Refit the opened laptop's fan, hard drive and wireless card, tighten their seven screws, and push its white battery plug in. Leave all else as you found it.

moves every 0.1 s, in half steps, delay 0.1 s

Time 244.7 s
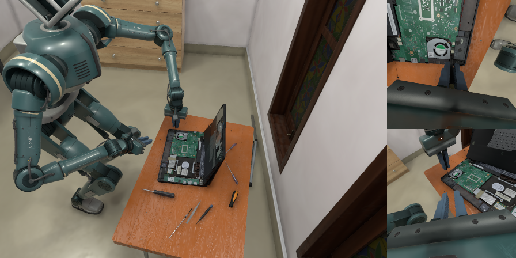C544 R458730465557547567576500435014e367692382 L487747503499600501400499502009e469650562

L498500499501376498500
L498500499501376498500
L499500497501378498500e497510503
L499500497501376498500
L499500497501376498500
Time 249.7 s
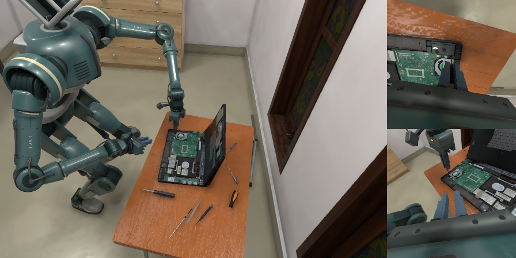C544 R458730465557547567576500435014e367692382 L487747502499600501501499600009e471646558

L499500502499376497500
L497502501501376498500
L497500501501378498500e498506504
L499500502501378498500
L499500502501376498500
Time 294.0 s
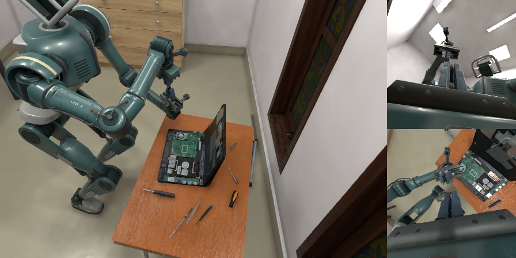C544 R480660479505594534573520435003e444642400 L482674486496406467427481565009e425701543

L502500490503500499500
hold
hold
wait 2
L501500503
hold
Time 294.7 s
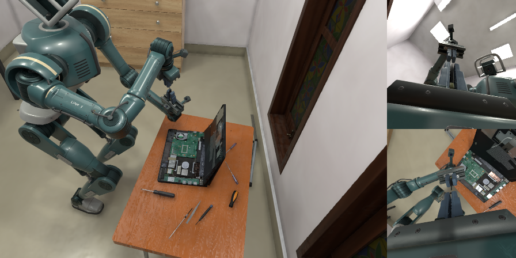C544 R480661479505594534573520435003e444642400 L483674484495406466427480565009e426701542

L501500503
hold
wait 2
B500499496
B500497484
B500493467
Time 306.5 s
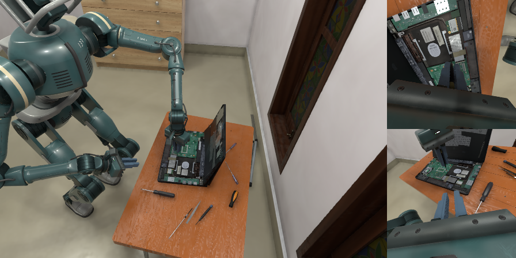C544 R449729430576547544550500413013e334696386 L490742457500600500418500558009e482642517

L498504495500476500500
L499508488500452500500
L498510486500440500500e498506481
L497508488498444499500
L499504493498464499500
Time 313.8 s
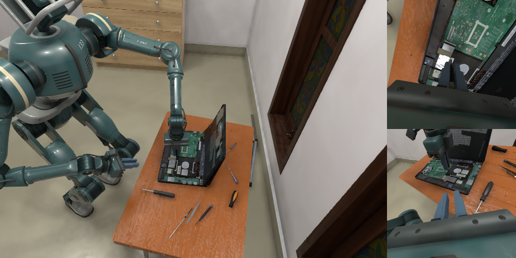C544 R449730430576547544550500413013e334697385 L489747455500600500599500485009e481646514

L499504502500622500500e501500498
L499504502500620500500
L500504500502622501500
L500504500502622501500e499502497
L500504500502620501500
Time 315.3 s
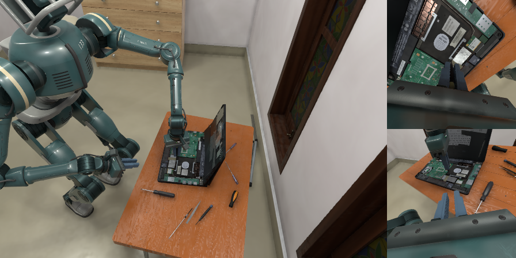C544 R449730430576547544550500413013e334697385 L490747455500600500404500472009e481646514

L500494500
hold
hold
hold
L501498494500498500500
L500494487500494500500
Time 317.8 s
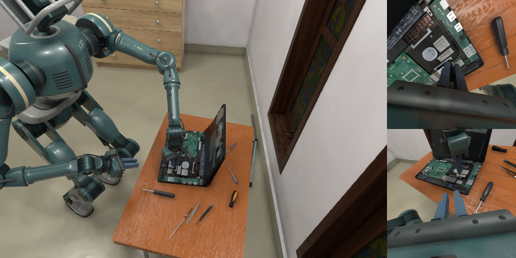C544 R449730430576547544550500413013e334697385 L488748440500600500416500445009e477650501

hold
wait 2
L500496500500498500500
L500490500500492500500
L501488503500470500500
L501488507500446500500
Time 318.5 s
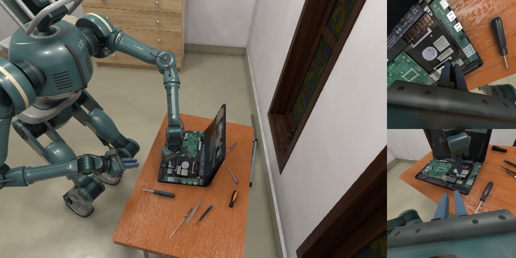C544 R449730430576547544550500413013e334697385 L488747440500600500419500441009e477649501

L501494512500418500500e505486509
L501498512500398500500e504486506
L501500512500388500500e503488508
L501500512500388500500e503494508
L501500512500388500500e503494508
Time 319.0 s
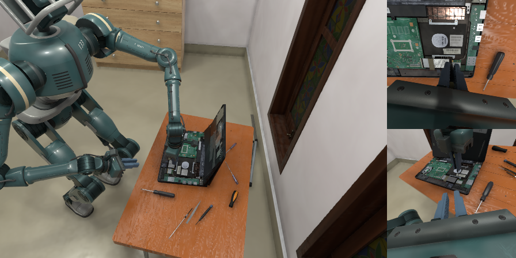C544 R449730430576547544550500413013e334697385 L488746442500600500488500401009e478646503

L499500511500388500500e503494508
L499500511500388500500e503494508
L500500513500388500500e504496506
L501500512500386500500e503506517
L499500511500386500500e502510519
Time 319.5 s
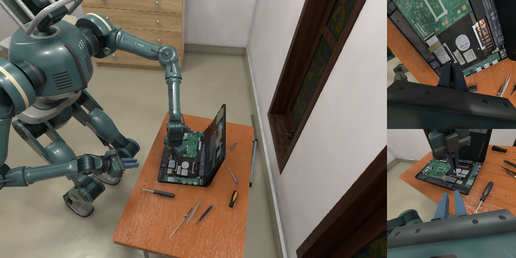C544 R449730430576547544550500413013e334698385 L488746446500600500578500438009e479646506

L498500510500388500500
L499500511498388499500
L499500511498386499500e504496506
L500500509500386500500
L500500509500388500500
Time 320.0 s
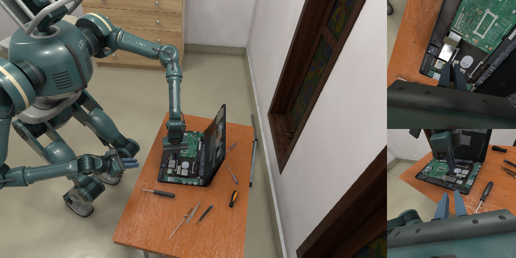C544 R449730430576547544550500413013e334698385 L488746448500600500594500534009e480646508

L500500509500388500500e502498505
L500500509500388500500e501494507
L500500509500386500500e501496507
L500500509498386499500e502496510
L500500509498386499500e503496508
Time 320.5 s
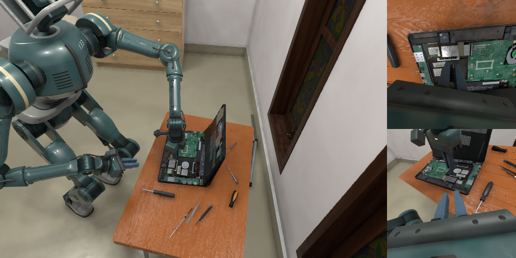C544 R449730430576547544550500413013e334697385 L489746451500600500521500598009e480645510

L503500508500386500500e501496507
L504500511500386500500
L502500510500388500500
L502500510498390499500e502496510
L503502508498398499500e502494505
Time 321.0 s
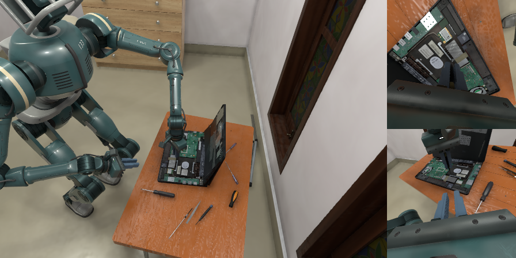C544 R449730430576547544550500413013e334697385 L489746453500600500428500569009e481645513

L503502508500412500500
L499504506500440500500
L499504502500468500500
L500504500500488500500
L502502501500496500500
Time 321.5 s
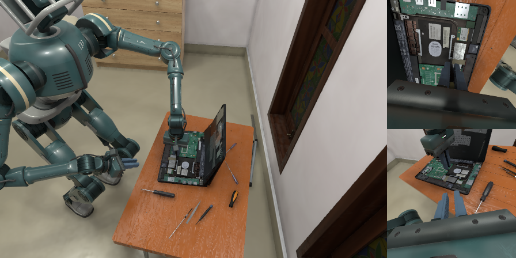C544 R449730430576547544550500413013e334698385 L489746454500600500402500519009e481645513

hold
L500500500
hold
L500504500
L500508500500508500500
L500508500500550500500e499502493
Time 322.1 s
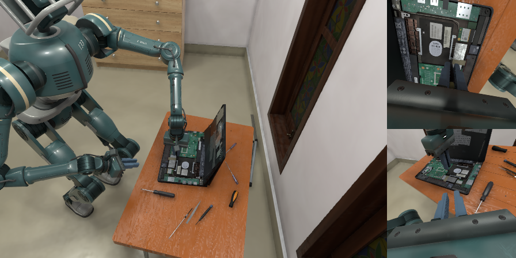C544 R449730430576547544550500413013e334698385 L489747454500600500402500519009e481646513

L498506499500594500500e499500497
L497506501500618500500
L497506501500622500500e500502500
L499506502500626500500
L499506502502624501500
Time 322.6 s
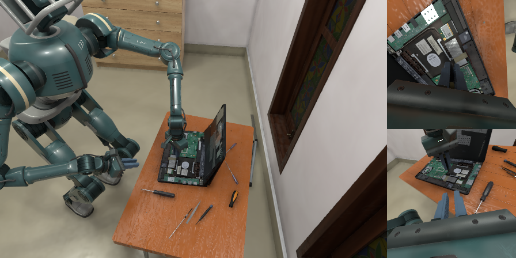C544 R449730430576547544550500413013e334698385 L489747454500600500452500588009e481646513

L499506502502624501500e499502497
L499506502500626500500
L499506502500626500500
L499506502500624500500e500502500
L499506502502624501500
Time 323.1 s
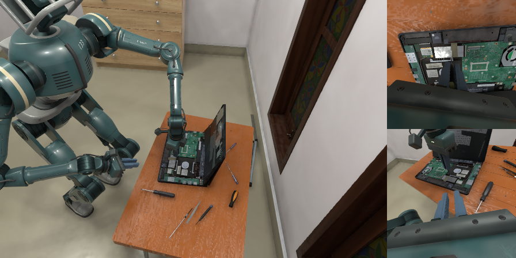C544 R449730430576547544550500413013e334698385 L489747455500600500558500582009e481646513

L499506502502626501500
L499506502502624501500e499502497
L501506503500624500500
L501506503500626500500
L501506503502624501500e500502496
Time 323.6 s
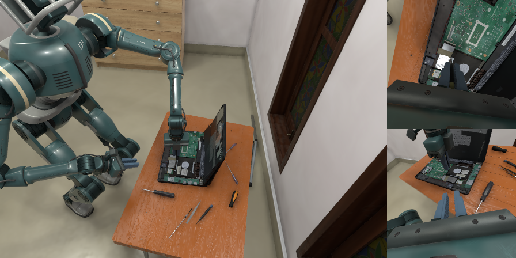C544 R449730430576547544550500413013e334697385 L489747455500600500599500484009e481646514

L499506502502626501500
L499506502502624501500
L502506501500624500500e499502497
L502506501500624500500
L500504500501624498500
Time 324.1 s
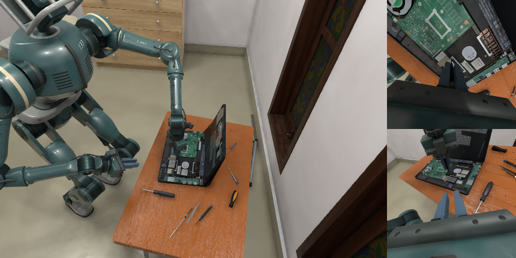C544 R449730430576547544550500413013e334697385 L490747455500600500529500404009e481646513

L500504500501624498500e500502500
L500504500500624500500
L500504500502624501500e499502497
L500504500502624501500
L500504500500616500500e500498496
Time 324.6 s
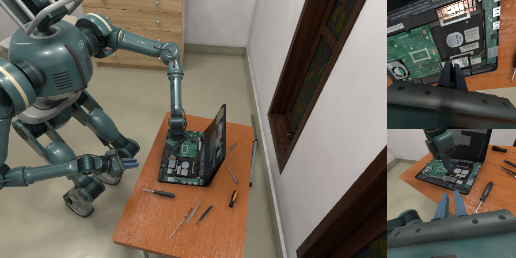C544 R449730430576547544550500413013e334697385 L490747454500600500427500432009e481646513

L500498500500576500500
L500492500
L500492500500506500500
hold
hold
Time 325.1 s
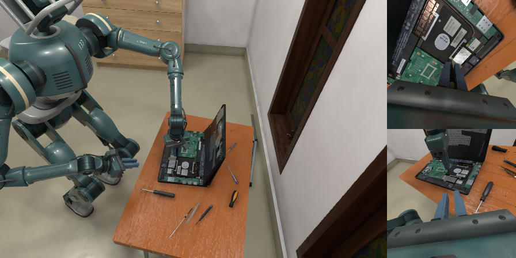C544 R449730430576547544550500413013e334697385 L490746455500600500405500470009e481645513

hold
L500500500500452500500
L500500500500404500500
L502500501500384500500e500498500
L502500501500384500500
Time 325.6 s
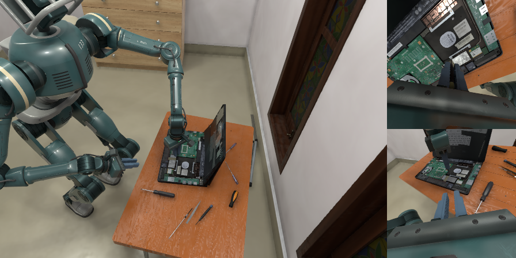C544 R449730430576547544550500413013e334698385 L490746455500600500434500425009e481645513

L500500500498384499500e501496498
L499500502498382499500
L499500502500382500500
L499500502500382500500e500498500
L499500502500382500500
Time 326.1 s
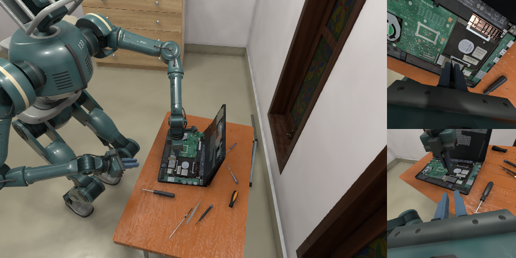C544 R449730430576547544550500413013e334698385 L490746455500600500532500405009e481645514

L497498501500382500500e500496500
L499500502500382500500
L498500499500382500500e500496496
L497502501500382500500
L498500499498382499500
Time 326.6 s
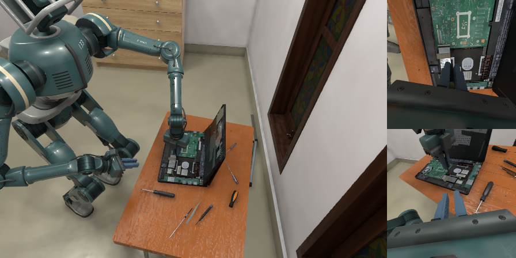C544 R449730430576547544550500413013e334697385 L489746455500600500598500482009e481644513

L497500501498382499500e501500503
L498500499500382500500
L499500497500382500500e499498497
L499500497500382500500
L501500498498382499500e500496500
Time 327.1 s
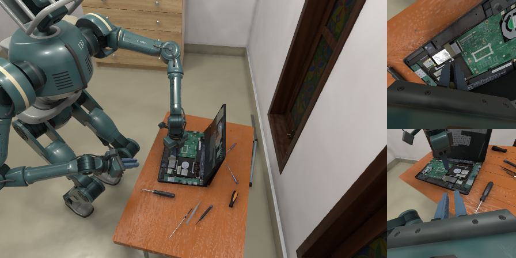C544 R449730430576547544550500413013e334697385 L489746455500600500563500577009e481645513

L500500500498382499500
L501500498498382499500e500498500
L501502498500382500500
L501504498500382500500e499502493
L501506498500398500500
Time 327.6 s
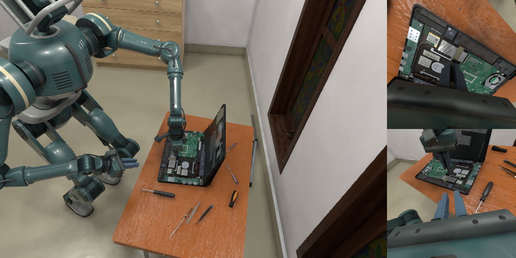C544 R449730430576547544550500413013e334697385 L489747454500600500463500593009e481645513

L500506500498478499500
L497508501500562500500e499504502
L499506502500608500500e500500500
L499506502502620501500
L499506502502620501500
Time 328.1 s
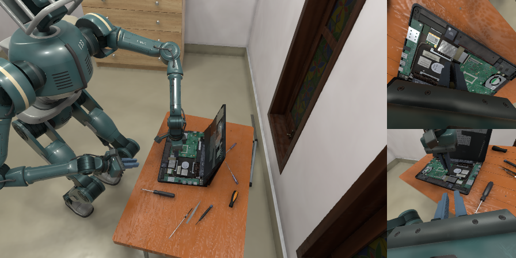C544 R449730430576547544550500413013e334698385 L489747454500600500505500600009e481645513

L499506502500620500500e500500500
L499506502500620500500
L499506502500620500500
L501506503500620500500e500502500
L501506503499620502500
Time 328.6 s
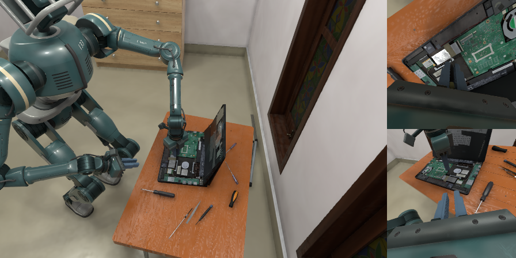C544 R449730430576547544550500413013e334698385 L489747455500600500589500545009e481645513

L501506503502620501500
L499506502502618501500e499502497
L500506500500620500500
L500506500500620500500
L502506501500620500500e500502496
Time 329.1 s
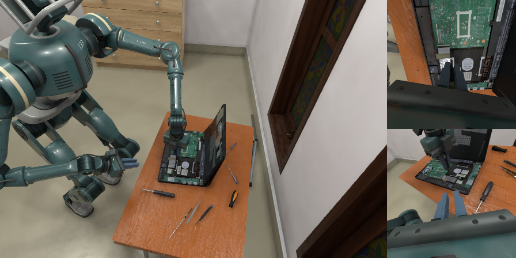C544 R449730430576547544550500413013e334697385 L489747455500600500583500444009e481646514

L502506501500620500500
L500506500500620500500
L500506500500618500500e500504496
L501506498500620500500
L501506498500620500500
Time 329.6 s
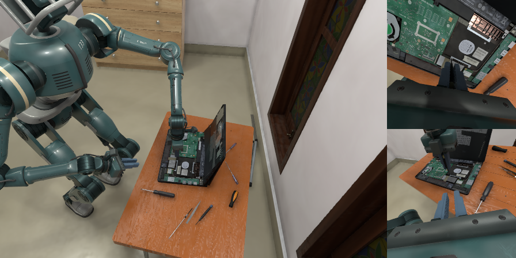C544 R449730430576547544550500413013e334698385 L490747455500600500491500400009e481645513

L501506498500620500500e498502499
L498506499500620500500
L498506499500620500500
L498504499500612500500e500500500
L498498499500574500500
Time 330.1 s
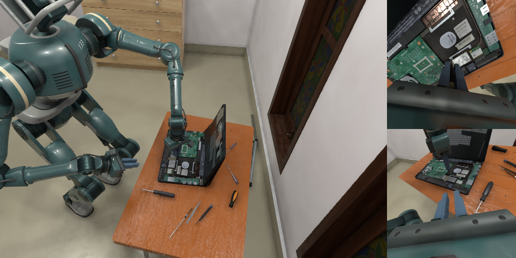C544 R449730430576547544550500413013e334698385 L490747454500600500410500457009e481646513

L498492499500530500500
L500492500
hold
hold
L499500502500454500500
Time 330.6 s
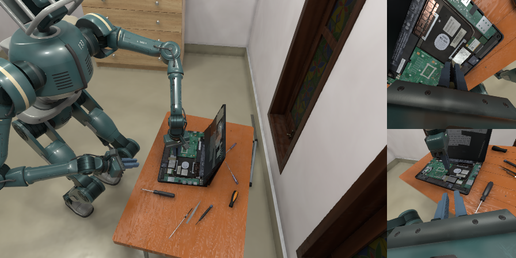C544 R449730430576547544550500413013e334698385 L490746454500600500405500469009e481645513

L499500502500406500500e500498500
L499500502498384499500
L502500501498382499500e501496498
L501500503500382500500
L502500501500384500500
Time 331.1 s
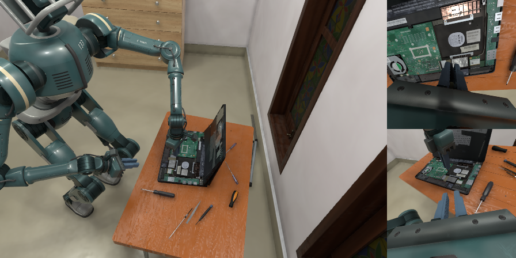C544 R449730430576547544550500413013e334698385 L490746455500600500471500404009e481644513

L499500502500384500500e500500500
L499500502500382500500
L498500499500382500500e500496496
L499500502500384500500
L500500500498382499500
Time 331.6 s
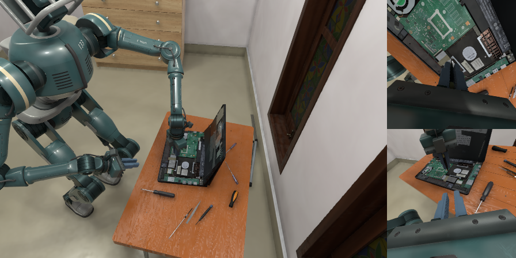C544 R449730430576547544550500413013e334698385 L489746455500600500569500427009e481644513

L497500501498382499500e500500504
L498500499500382500500
L500500500500384500500e500494496
L498502499500384500500e499510506
L498500499498382499500
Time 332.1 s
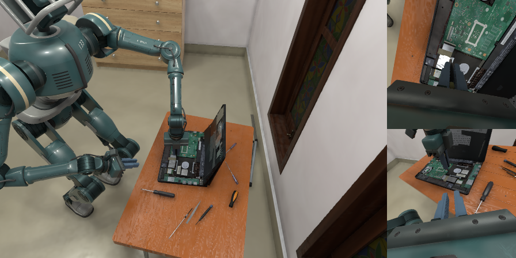C544 R449730430576547544550500413013e334698385 L489746455500600500597500524009e481645514

L499500502500380500500
L500498500500382500500
L501500498500384500500e498506504
L501500498498382499500e500500500
L500502500498382499500
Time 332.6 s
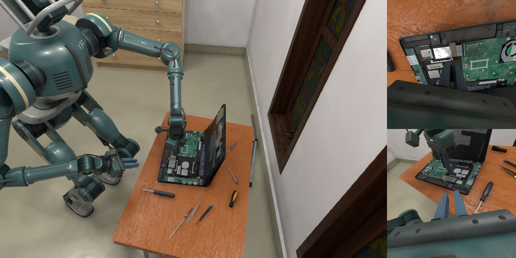C544 R449730430576547544550500413013e334698385 L489746455500600500526500597009e481647515

L498504499498382499500
L500504500500382500500e499502497
L501506498500398500500
L501506498500478500500
L497508501500562500500
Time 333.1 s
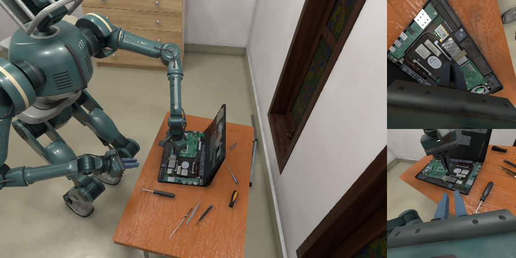C544 R449730430576547544550500413013e334698385 L489747455500600500449500586009e481649515

L499506502500608500500e500496500
L499506502500618500500
L499506502502622501500
L499506502502622501500e499500497
L499506502500620500500
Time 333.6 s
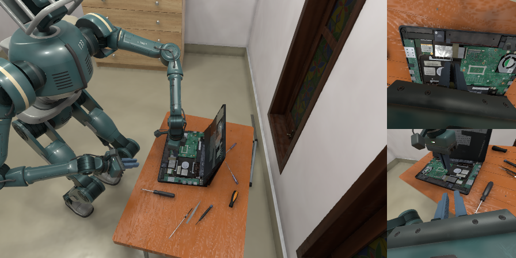C544 R449730430576547544550500413013e334697385 L489747455500600500546500589009e481648515

L499506502500620500500
L497506501502622501500e500498496
L497506501502622501500
L497506501502620501500
L497506501501620503500e500500496
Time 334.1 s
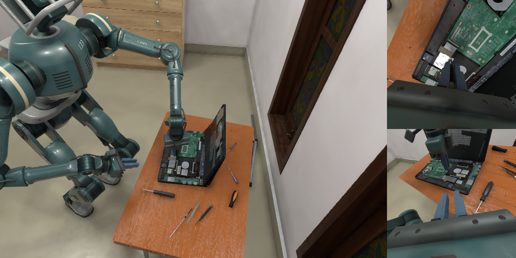C544 R449730430576547544550500413013e334698385 L489747455501600500600499503009e481648515

L497506501501620503500
L499504502502620501500
L499504502500620500500e500500500
L500504500500620500500
L500504500502620501500
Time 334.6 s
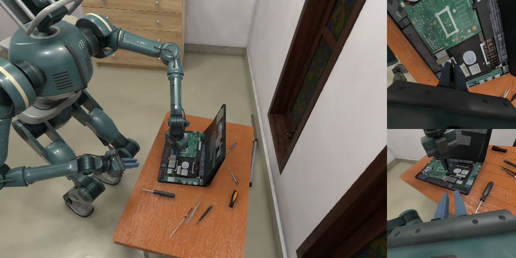C544 R449730430576547544550500413013e334698385 L490748455500600499552499415009e481647515

L498504499502622501500e500500491
L498504499502622501500
L498504499500620500500
L497504501500620500500e500500500
L497504501500620500500
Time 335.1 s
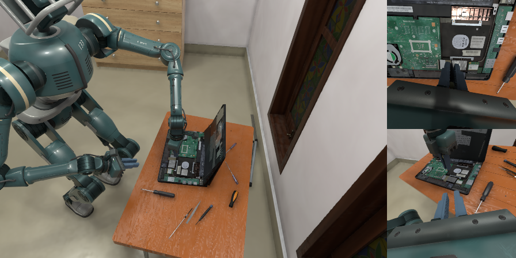C544 R449730430576547544550500413013e334698385 L490748455500600500451500413009e481647514

L498504499502622501500
L498502499502614501500e500500496
L497498501502574501500
L497492501
L500490500
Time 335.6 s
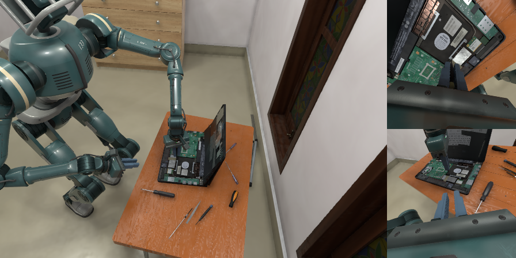C544 R449730430576547544550500413013e334698385 L489747455500600500405500470009e481646514

hold
hold
hold
L500500500500452500500
L500500500498404499500e500500500
L501502503498380499500
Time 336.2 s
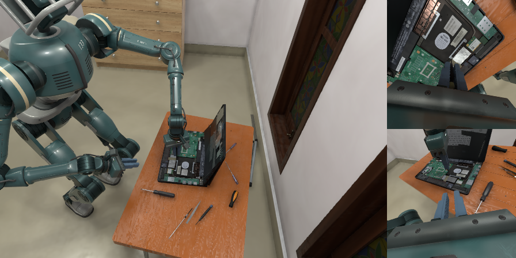C544 R449730430576547544550500413013e334698385 L489746455500600500414500449009e481646514

L499500502498380499500e501500498
L499500502500380500500
L500500500500380500500e500500500
L500500500500380500500
L500500500498380499500e500500500
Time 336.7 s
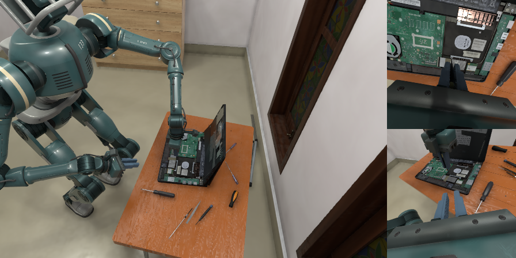C544 R449730430576547544550500413013e334698385 L489746455500600500505500400009e481646515

L500500500498380499500
L499500502500378500500e500500500
L497500501500378500500
L498500499500378500500e500498500
L500500500498380499500
